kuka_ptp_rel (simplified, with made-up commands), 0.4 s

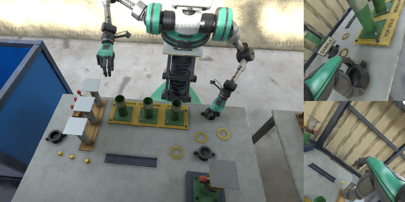R joints 48 121 -34 128 81 -20 37, 494 -371 390, 47 5 -88, 88 9 48, 79, tips 15 0 124, 24 93 125, 6 94 126, -10 40 66, -21 39 59. L joints 1 45 -11 119 46 -59 -7, 437 223 29, 0 0 -100, -84 54 0, 68, tips 15 -6 124, 24 -89 125, 6 -89 125, -10 -40 61, -21 -40 55. Torso joints 209. Base. Camera 1138 -53 1074, -58 -9 -81, -14 99 -1

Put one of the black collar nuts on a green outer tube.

R: PTP_REL {A1 0.13, A2 0.16, A3 -0.17, A4 0.07, A5 0.16, A6 0.14, A7 -0.12}
R: GRIP(78.0)
L: PTP_REL {A1 0.33, A2 0.67, A3 0.79, A4 1.73, A5 0.54, A6 -1.65, A7 1.09}
L: GRIP(53.0)
L: SET_thumb({thumb_x 0.2, thumb_y -1.1, thumb_z -0.7})
L: SET_ring({ring_x 0.1, ring_y -0.9, ring_z -1.4})
L: SET_little({little_x -0.2, little_y -1.3, little_z -2.7})
